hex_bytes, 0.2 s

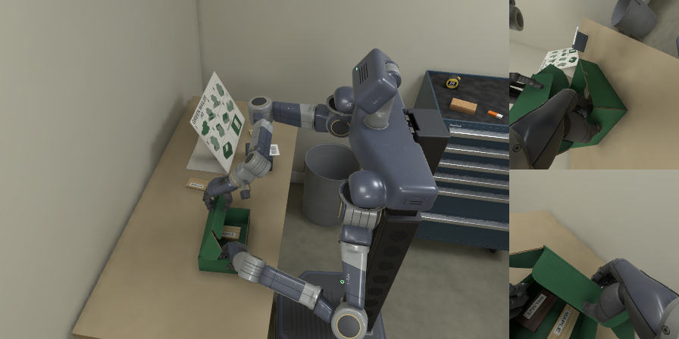R -108 1053 950, -10 99 0, -99 -10 4, 28, tips 16 19 124, 21 62 125, 4 61 126, -13 66 122, -27 58 109. L -59 1186 814, -49 86 13, -13 8 -99, 3, tips 15 -38 124, 21 -56 125, 4 -56 126, -12 -57 122, -27 -51 108. Base. Camera 1241, 1 68 74, 100 -2 0

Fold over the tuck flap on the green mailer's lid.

800800800800800800BE07FB7F180280080080080080F80B8008008008008008007FF8007F180280080CFFF7F18708598067C582B7FE7E38177FD7E6811800800800800800800
